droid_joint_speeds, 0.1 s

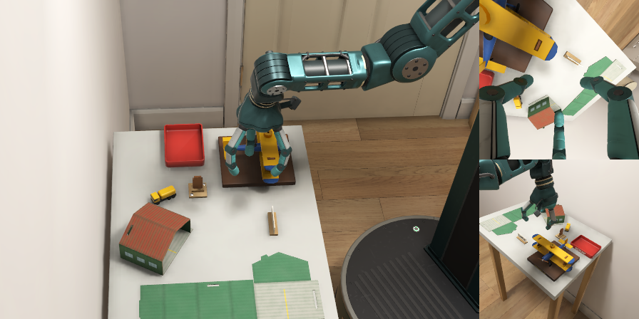R joints 14 31 66 -23 -94 -82, 560 -118 137, 21 25 -94, 33 89 31, 84, tips 0 -56 153, 41 24 153, -41 24 153. Torso joints 822. Base. Camera 1143 824 1362, -34 -58 -74, -88 47 4

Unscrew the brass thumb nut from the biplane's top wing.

[0.22, -0.39, 0.65, -0.33, 0.36, -1.27, 0.56, 0.000, 0.025, 0.000, -0.035, -0.017, 0.000, 0.035, -0.017, 0.000, 0.000, 0.000, 0.000, 0.00]
